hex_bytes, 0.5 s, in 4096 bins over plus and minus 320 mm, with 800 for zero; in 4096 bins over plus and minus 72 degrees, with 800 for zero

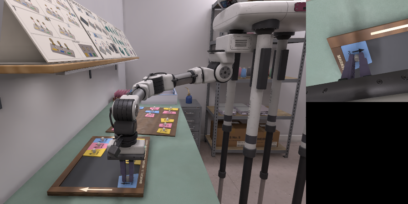R -84 380 551, 0 100 -1, -100 0 3, 12. Base. Camera 410, 0 23 97, 100 1 0

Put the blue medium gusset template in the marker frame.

7FA8017CD800800800C4A800800800
